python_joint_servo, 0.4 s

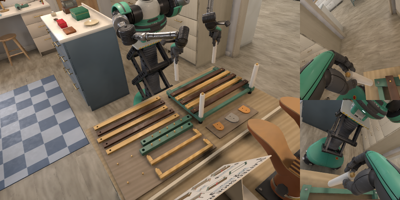R joints 96 22 -81 59 118 -114 -115, 507 -114 227, 1 0 -100, -94 35 -1, 16, tips 16 31 124, 24 60 125, 6 62 125, -10 43 56, -22 42 51. L joints 122 25 -122 83 103 -109 159, 510 208 226, 0 0 -100, 37 -93 0, 16, tips 15 -31 124, 24 -61 125, 6 -62 126, -10 -42 56, -22 -42 51. Torso joints 246. Base. Camera 1356 -755 839, -68 35 -65, 53 84 -11
right.servo_j([1.667, 0.392, -1.421, 1.022, 2.055, -1.991, -2.005])
right.gripper.move(0.016)
right.move_thumb(0.016, 0.031, 0.124)
right.move_index(0.024, 0.060, 0.125)
right.move_middle(0.006, 0.062, 0.125)
right.move_ring(-0.010, 0.043, 0.056)
right.move_little(-0.022, 0.042, 0.051)
left.servo_j([2.135, 0.439, -2.124, 1.447, 1.803, -1.903, 2.772])
left.gripper.move(0.016)
left.move_thumb(0.015, -0.031, 0.124)
left.move_index(0.024, -0.061, 0.125)
left.move_middle(0.006, -0.062, 0.126)
left.move_ring(-0.010, -0.042, 0.056)
left.move_little(-0.022, -0.042, 0.051)
torso.move(0.246)
base.move(0.000, 0.000, 0.000)

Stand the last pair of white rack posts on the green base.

right.gripper.move(0.001)
right.move_thumb(0.018, 0.047, 0.119)
right.move_index(0.022, 0.052, 0.122)
right.move_middle(0.006, 0.054, 0.121)
right.move_ring(-0.010, 0.042, 0.056)
right.move_little(-0.022, 0.041, 0.051)
left.servo_j([2.135, 0.438, -2.123, 1.447, 1.805, -1.903, 2.773])
left.gripper.move(0.001)
left.move_thumb(0.016, -0.047, 0.119)
left.move_index(0.023, -0.054, 0.123)
left.move_middle(0.006, -0.054, 0.122)
left.move_ring(-0.011, -0.042, 0.056)
left.move_little(-0.021, -0.041, 0.051)
base.move(-0.003, 0.009, 0.000)
